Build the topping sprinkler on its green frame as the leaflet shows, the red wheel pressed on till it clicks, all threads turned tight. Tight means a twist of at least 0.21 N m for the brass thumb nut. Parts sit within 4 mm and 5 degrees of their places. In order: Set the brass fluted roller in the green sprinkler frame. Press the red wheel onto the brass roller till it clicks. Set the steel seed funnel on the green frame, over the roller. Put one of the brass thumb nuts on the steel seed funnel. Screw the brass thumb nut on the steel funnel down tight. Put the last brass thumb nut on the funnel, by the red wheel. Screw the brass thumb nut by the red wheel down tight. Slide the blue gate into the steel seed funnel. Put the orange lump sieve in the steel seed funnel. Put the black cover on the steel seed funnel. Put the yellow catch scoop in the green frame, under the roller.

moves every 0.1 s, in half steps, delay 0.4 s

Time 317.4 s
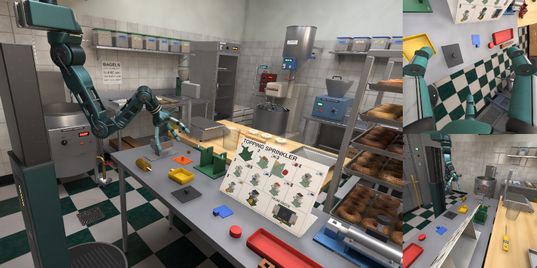C519 R474590495558576470492468405148t500416653i573542653m427542653e390583502

hold
R494504506502498502500t500506500i495497500m505497500
R485510517504496502500t500512500i490494500m510494500
R471516531508494504500t500511500i490494500m510494500
R458520546514492507500t500509500i491495500m509495500
R447528558516488509500t500506500i491495500m509495500
R439532565519486511500t500505500i491495500m509495500
R435534569521486513500t500505500i491495500m509495500
R433534569521486515500t500507500i497498500m503498500
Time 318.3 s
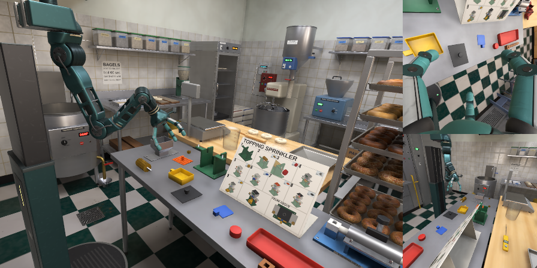C519 R469593501556580477497474403126t500428653i562536653m438536653e385585503

R433532569519486515500t500508500i497498500m503498500
R431532569517486517500t500508500i497498500m503498500
R429530567517488521500t500501500i493496500m507496500
R429530565517488523500t500512499i478487497m522487497
R433528559517488521500t500501500i499500500m501500500
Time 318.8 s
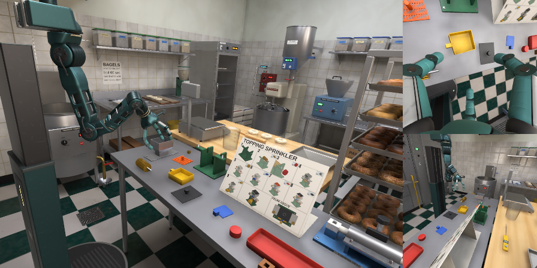C519 R451603520548588499512492401105t500438653i552530653m448530653e372589506

R440524553515490519500t500506499i495497499m505497499
R452518542511492516500t500496500i511506501m489506501
R463514530509492512500
R479508517504496508500
R492502506502498504500
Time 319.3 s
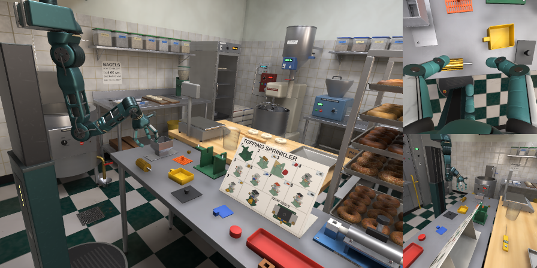C519 R432610538529594516522510403084t500446653i542524652m458524652e361591507

hold
hold
R500514500
R500532500
R500550502
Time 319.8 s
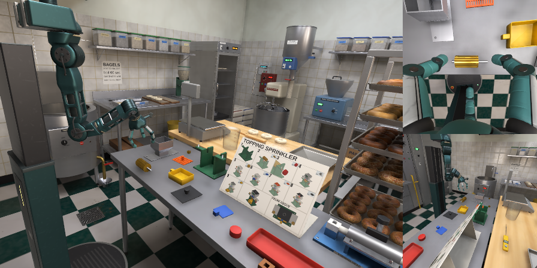C519 R426612543523595521525515404096t500444653i549528653m451528653e359591507

R500562502
R500568500500502500500
R500566500
R500552500
R498536500
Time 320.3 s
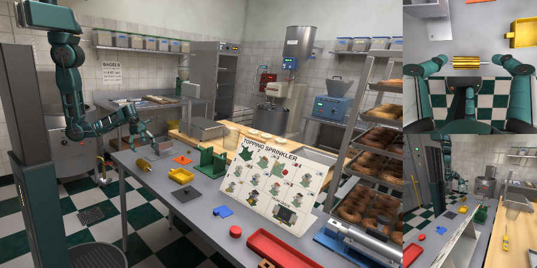C519 R426620543523595521525515404096t500444653i549528653m451528653e357591507

R500518500
R500506500
hold
hold
R498506508
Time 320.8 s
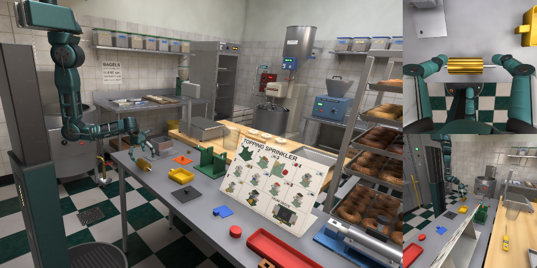C519 R426635543523595521524515404096t500444653i549528653m451528653e352591506

R497516514
R495528516
R497538516
R501546512
R504546508
R506536504
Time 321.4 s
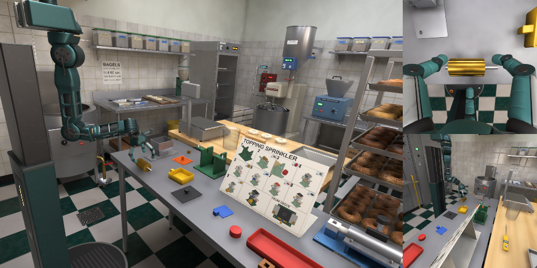C519 R426637545523595521524515404096t500444653i549528653m451528653e352591506

R504526502
R502514502
hold
hold
Rt500503500i498499500m502499500
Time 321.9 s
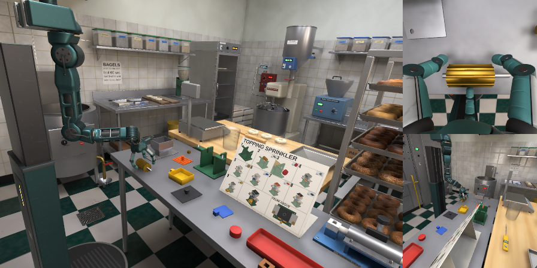C519 R426648547523595521524515404096t500444653i549528653m451528653e353591506

Rt500508500i493496500m507496500
Rt500512500i490494500m510494500
Rt500512500i490494500m510494500
Rt500512500i490494500m510494500
Rt500512500i489494500m500500499
Rt500512500i489494500
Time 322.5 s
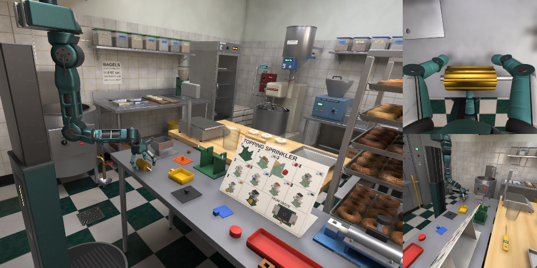C519 R426649547523595521524515404087t500449653i545526653m455526653e353591506

Rt500498500i489493500
Rt500501499i498499499m503498499
Rt500512495i486492493m519489496
Rt500527490i473484485m534480489
Rt500532485i464479476m543475480
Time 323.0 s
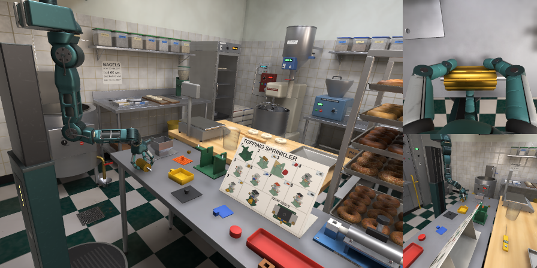C519 R426649547523595521524515404062t500466653i531518653m458524652e353591506

Rt500526488i469482480
Rt500517491i476486484
Rt500510495i481489488
Ri483490490
hold
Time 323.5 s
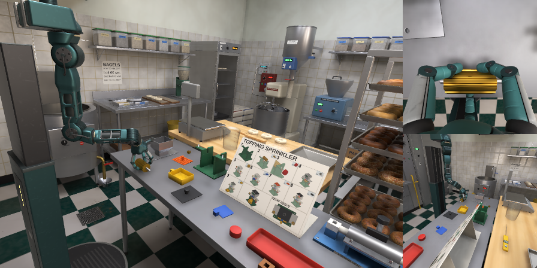C519 R426650547523595521524515404044t500479648i518510648m457525653e353591506

hold
hold
R500496500
R500494500i482491488
Ri482491488
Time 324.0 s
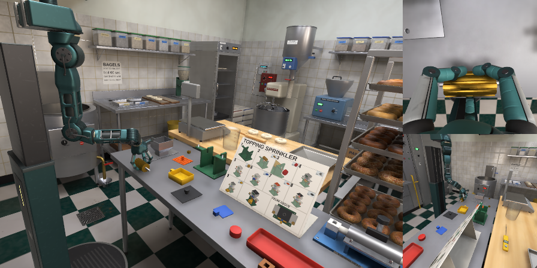C519 R426650547523595521524515404038t500485645i513508645m455526653e353591506

Ri482491488
Ri482491488
Ri482491489
R500492498i482492489
R500482498i481492489
R502468500500500498500i481492489
R508450502502500494500i481492489m547473479
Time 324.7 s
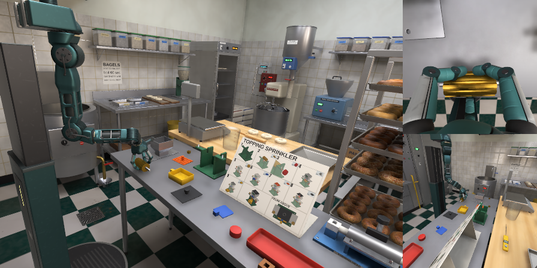C519 R426649548523595521524515404038t500485645i513507645m455526653e353591506

R514440503502500490500i481492488
R518438503501500486500i481492488
R518444503503500486500i481492488
R518456503503500488500i481492489
R512472501502500492500i481493489
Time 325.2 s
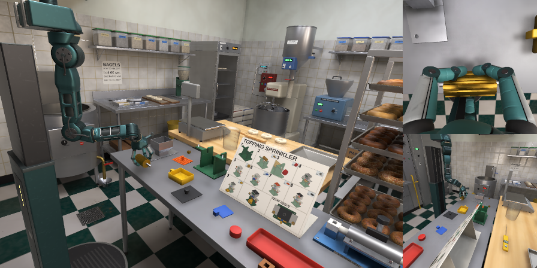C519 R428641548526594522524516404038t500485645i513507645m455526653e352591506

R506486502i481493489
Ri481493489
Ri480493489
Ri480493489
Rt499509496i480493488
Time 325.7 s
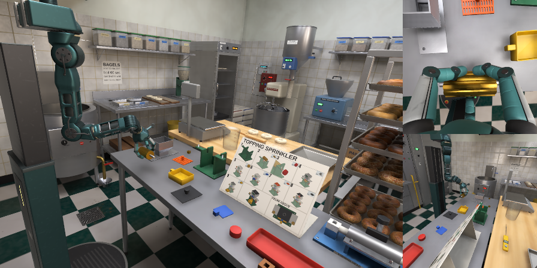C519 R432630549536590524526515405038t500485645i513507645m455526653e352591506

Ri480493488
R498500498i480494488
Ri480494488
Rt499509495i480494488
R500498500t499509495i480494488
Rt499509495i480494488
Rt499509495i480494488 B499500500
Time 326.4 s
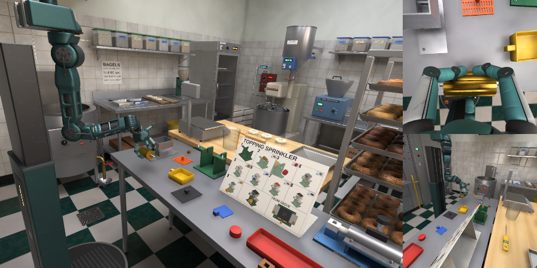C519 R432630549536590524526515405038t500485646i513507646m455526653e352591506

Rt499509495i480494488 B492500500
Rt499509495i480494488 B478500500
Rt499509495i480494488 B462500500
Rt499509495i480494488 B451500500
Rt499509495i480495488 B445500500
Rt499508495i480495488 B444500500
Ri480495489 B448500500
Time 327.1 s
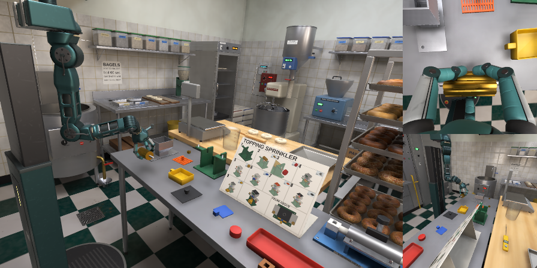C519 R430631545535591523526514405038t500485646i513507646m455526653e347591499

Rt499508496i480495489 B459500500
Rt499508496i480495489 B473500500
Rt499508496i480495489 B488500500
Rt499508496i480495489 B498500495
Rt499508496i480495489 B501500485
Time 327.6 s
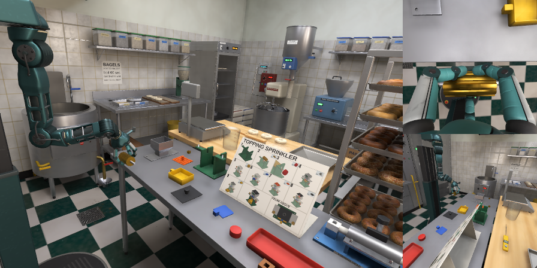C519 R409630521536590524526515405038t500485646i513507646m455526653e329591478

Rt499508496i480495489 B501500471
Rt499508496i480496489 B500500459
R498496492t499508496i480496489 B500500449
Rt499508496i480496489 B500500440
Rt499508496i480496489 B500500433
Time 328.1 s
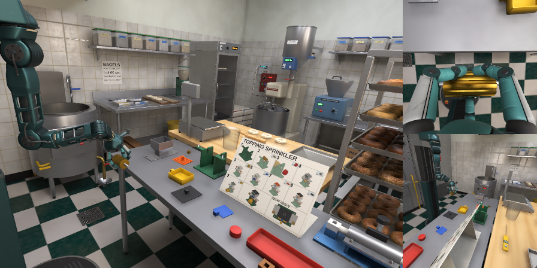C519 R408630517536590523524515404038t500485646i513507646m455526653e327591476

Rt499508496i480496489 B500500428
Rt499508496i480496489 B500500425
Rt499508496i480496489 B500500423
Rt499508496i480496489 B500500424
Rt499508496i480496489 B500500427
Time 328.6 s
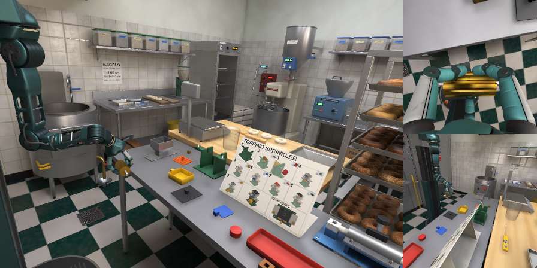C519 R417630497540590516505515401038t500485646i513507646m455526653e330591473

Rt499508496i480496489 B500500431
Rt499508496i480497490 B500500438
Rt499508496i480497490 B500500446
Rt499508496i480497490 B500500456
Rt499508496i480497489 B500500467
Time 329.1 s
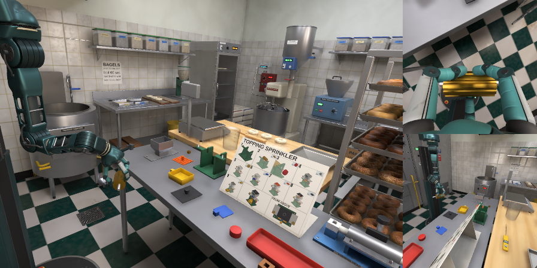C519 R424630464543590503474515405038t500485646i513507646m455526653e333591469

Rt499508496i480497489 B500500479
R498496502t499508496i480497489
Rt499507496i480497489 B504500499
R500498504t499507496i480497489 B512500501
Rt499507496i480497490 B523500501
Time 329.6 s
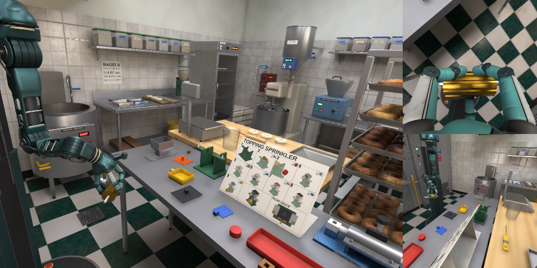C519 R423630446543590495458515410038t500485646i513508646m455526653e334591466

Rt499507496i480497489 B532500500
Rt499507496i480497489 B541500500
Rt499507496i480497489 B548500500
Rt499507496i480498489 B555500500
Rt499507497i480498490 B560500500
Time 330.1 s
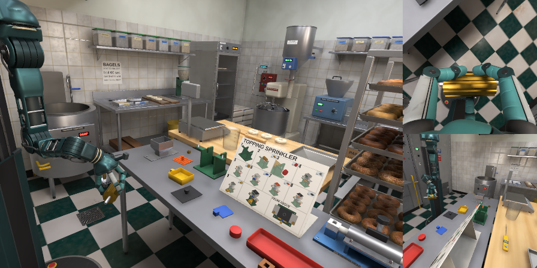C519 R428630447543590495457515411038t500485646i513508646m455526653e343591468

Rt499507497i480498490 B564500500
Rt499507497i480498490 B567500500
Rt499507496i480498490 B568500499
Rt499507496i480498490 B568500499
Rt499507496i480498490 B566500500
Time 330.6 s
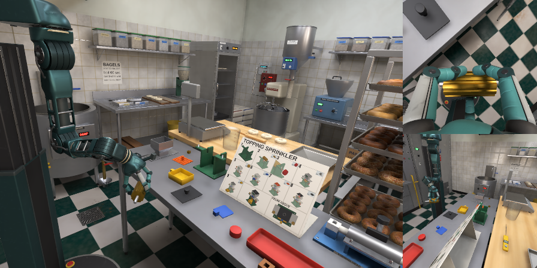C519 R457630451543590495457515411038t500485646i513507646m455526653e373591472

Rt499507496i480498490 B563500500
Rt499507497i480498490 B559500500
Rt499507497i480498490 B553500500
Rt499507497i480499490 B546500500
Rt499507496i480499490 B539500500
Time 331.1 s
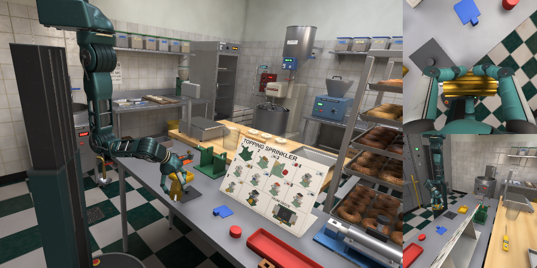C519 R494631457542590495457515411038t500485646i513508646m455526653e409591478

Rt499507496i480499490 B530500500
Rt499507496i480499490 B520500500
Rt499507496i480499490 B511500500
Rt499507496i480499490 B503500503
Rt499507496i480499490 B500500512
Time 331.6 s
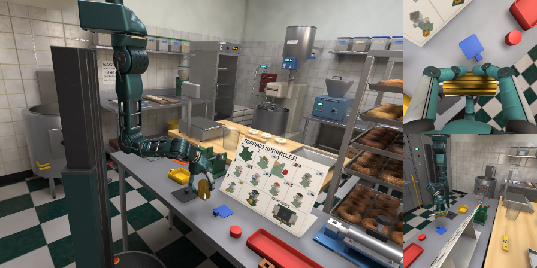C519 R518631461542590495457515411038t500485646i513508646m455526653e429591481

Rt499507496i480499490 B499500526
Rt499506496i480499490 B500500541
Rt499506497i480499491 B500500552
R502498504t499506497i480500491 B500500561
Rt499506497i480500490 B500500568
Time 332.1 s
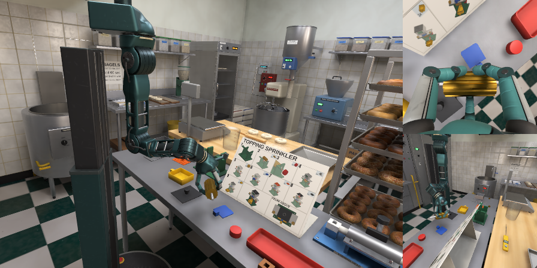C519 R524630463543590495458515410038t500485646i513508646m455526653e435591482

Rt499506497i480500490 B500500573
Rt499506497i480500490 B500500575
Rt499506497i480500490 B500500573
Rt499506497i480500491 B500500569
Rt499506497i480500491 B500500564
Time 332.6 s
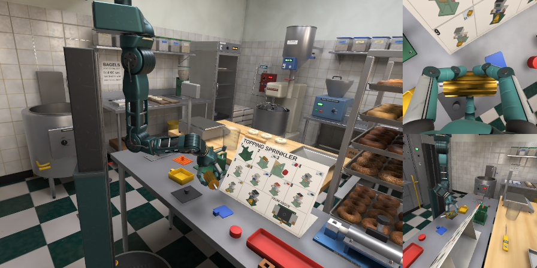C519 R524630488543590505480515403038t500484646i513508646m455526653e433591487

Rt499506497i480500491 B500500555
Rt499506497i480500490 B500500544
Rt499506497i480500490 B500500531
Rt499506497i480500490 B500500518
R500498496t499506497i480500490
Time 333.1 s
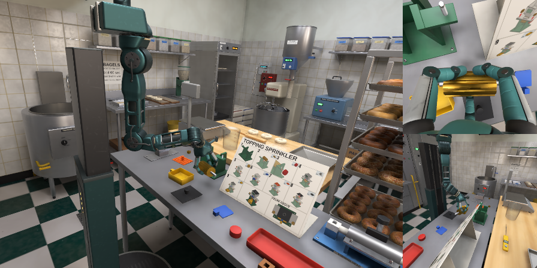C519 R518630515540590516506515401038t500484646i513508646m455526653e430591490

Rt499506497i480501490
Rt499506497i480501490
Rt499506497i480501490
Rt499506497i481501491
Rt499506497i481501491
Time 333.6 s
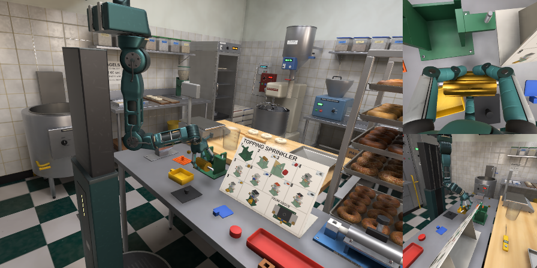C519 R514630523538590519514515402038t500484646i513508646m455526653e429591491

Rt499506497i481501491
Rt499506497i480501491
Rt499506497i480501491
Rt499506497i480501491
R500494504t499506497i481501491
R503486514504498498500t499506497i481501491
R505476528506496496500t499506497i481502491
R508464542510494494500t499506497i481502491
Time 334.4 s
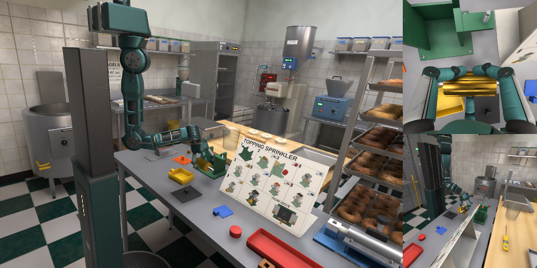C519 R514630523538590519514515402038t500484646i513508646m455526653e429591491

R510454554512492491500t499505497i481502491
R515448563514490489500t499505497i481502491
R521448571516490489500t499505498i481502492
R531458575516492489500t499505498i481502492
R535472572514494489500t498505498i481502492
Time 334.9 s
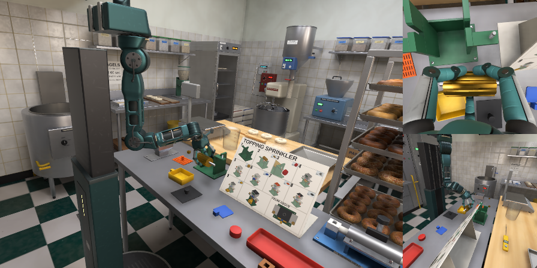C519 R516623532542587527519521404038t500484646i513508645m455526653e432591491

R537488564510494492500t498506498i481502492
R534498555506496494500t498506498i481502492
R528502539504498496500t498505497i481502491
R517502523t498505497i481502492
R506500510502500500500t498505497i481503492
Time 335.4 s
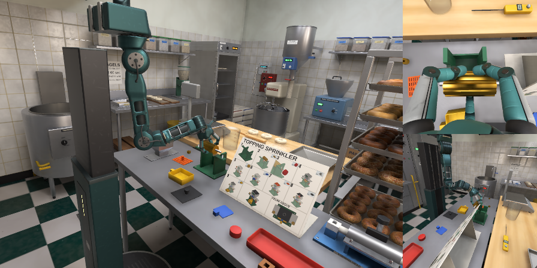C519 R524614550547579539527530408038t500484646i513508645m456526653e439591493

Rt498505497i481503492
Rt498505497i481503492
Rt498505497i481503492
Rt498505498i481503492
Rt498505498i481503492
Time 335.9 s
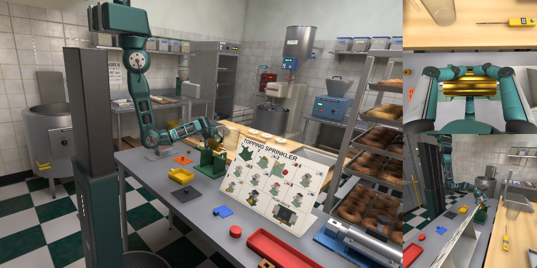C519 R529615558548577542529532410038t500484646i513508645m455526653e446590496

R500504498t498505498i481503492
R500510498t498505497i481503492
R498518498t498505497i481503492
R498524498502498500500t498505497i481503492
R498528498t498505498i481503492
R500530498500500502500t498505498i481504492
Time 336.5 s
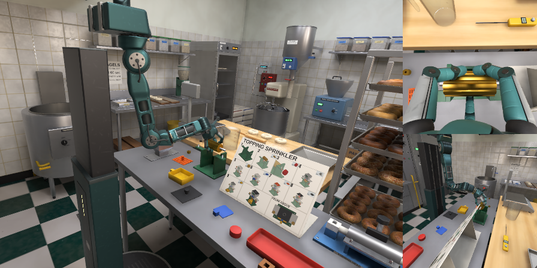C519 R529616558548577542529532410038t500484646i513508645m455526653e446590495

R500528500t498505498i481504492
R500526500t498505498i481504493
R498524500t498505498i481504493
R498524500t498505498i481504493
R500520500t498505497i481504492m547474478
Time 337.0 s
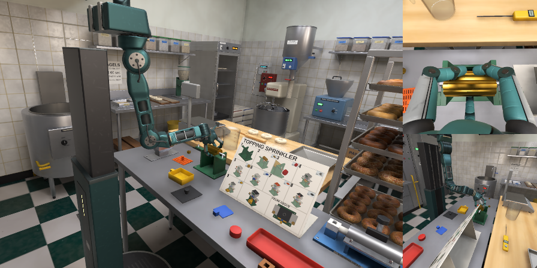C519 R529624558548577543530533410038t500484646i513508645m456526653e445590495

R500514500t498505497i481504492
Rt498505497i481504492
Rt498505498i481504493
R500500500t498505498i481504493
Rt498505498i481504493
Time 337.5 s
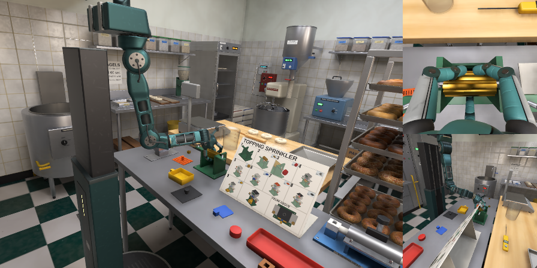C519 R529631558548577543530533410038t500484646i513508645m456526653e445590495

R500502500t499504498i484503494m541477484
R496508496t499502499i494500498m519490497
R490512490500500500500t500499500i500500501m500500501
R488514491t500499500i501500500m499500500
Rt500498500i501501500m499501500
Rt500498500i502501500m499501500
Rt500495501i504502501m496502500
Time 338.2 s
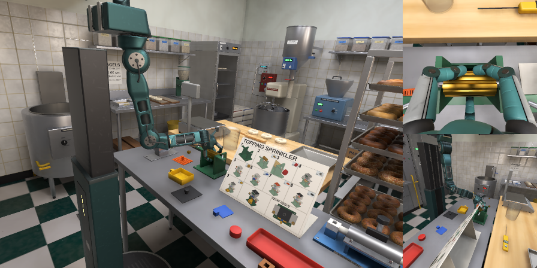C519 R529630557548576544530533410040t500484646i514508646m455526653e444590495

Rt500477504i520511504m492505500
Rt500466504i530517504m489506499
Rt500464503i531518503m492504499
Rt500482502i529517501m497502500
Rt500484502i528516500m501499500
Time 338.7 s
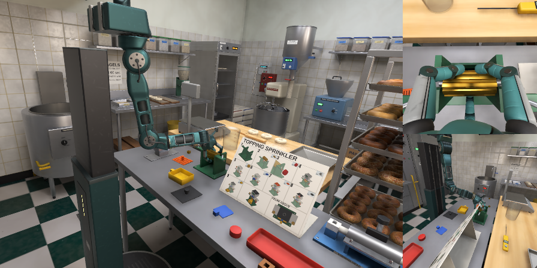C519 R529631557548576544530532410055t500474648i522513648m451529653e444590495

R498508496t500483501i529517499m503498500
R494500490t500482501i531518499m504498500
R487488483t500480501i532519499m504498500
R483474471t500480501i530518498m504498500
R484462455t500499501i504502501
